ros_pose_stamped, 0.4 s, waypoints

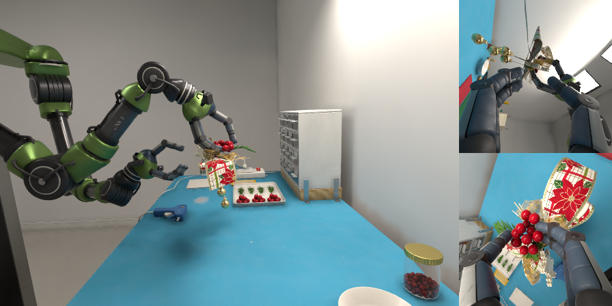R 764 -138 273, 42 -7 -90, -74 -59 -30, 40, tips 0 -47 145, 12 9 146, -12 12 148. L 643 -78 236, 96 -21 15, -7 36 93, 39, tips 0 28 145, 12 -28 147, -12 -27 147. Camera 808 -790 364, -3 99 -17, 100 2 -6
right_pose: {position: {x: 0.7637, y: -0.1383, z: 0.2734}, orientation: {x: -0.868, y: 0.445, z: -0.208, w: 0.068}}
right_gripper: {position: 0.0403}
right_thumb: {thumb_x: 0.0000, thumb_y: -0.0469, thumb_z: 0.1455}
right_index: {index_x: 0.0115, index_y: 0.0088, index_z: 0.1458}
right_middle: {middle_x: -0.0115, middle_y: 0.0122, middle_z: 0.1481}
left_pose: {position: {x: 0.6426, y: -0.0780, z: 0.2357}, orientation: {x: 0.430, y: 0.488, z: 0.367, w: 0.665}}
left_gripper: {position: 0.0385}
left_thumb: {thumb_x: 0.0000, thumb_y: 0.0283, thumb_z: 0.1453}
left_index: {index_x: 0.0115, index_y: -0.0275, index_z: 0.1467}
left_middle: {middle_x: -0.0115, middle_y: -0.0273, middle_z: 0.1468}

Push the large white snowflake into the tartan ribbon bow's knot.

right_pose: {position: {x: 0.7636, y: -0.1381, z: 0.2736}, orientation: {x: -0.869, y: 0.444, z: -0.208, w: 0.067}}
right_gripper: {position: 0.0253}
right_thumb: {thumb_x: 0.0000, thumb_y: -0.0417, thumb_z: 0.1455}
right_index: {index_x: 0.0115, index_y: 0.0068, index_z: 0.1452}
right_middle: {middle_x: -0.0115, middle_y: 0.0047, middle_z: 0.1453}
left_pose: {position: {x: 0.6635, y: -0.1142, z: 0.2317}, orientation: {x: 0.416, y: 0.481, z: 0.493, w: 0.594}}
left_gripper: {position: 0.0388}
left_thumb: {thumb_x: 0.0000, thumb_y: 0.0283, thumb_z: 0.1452}
left_index: {index_x: 0.0115, index_y: -0.0272, index_z: 0.1464}
left_middle: {middle_x: -0.0115, middle_y: -0.0275, middle_z: 0.1464}
